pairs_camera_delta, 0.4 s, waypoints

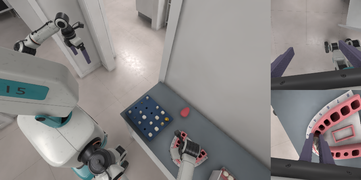R 245 380 783, 5 51 86, 98 -19 6, 15. L -361 -223 905, 5 51 86, 78 51 -35, 128. Base. Camera 1786, -5 -51 -86

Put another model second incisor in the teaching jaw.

R: position x=-1 y=+0 z=+0 grip=+15 | L: position x=+0 y=+0 z=+0 | base forward=+0 left=+0 turn_left=+0.0
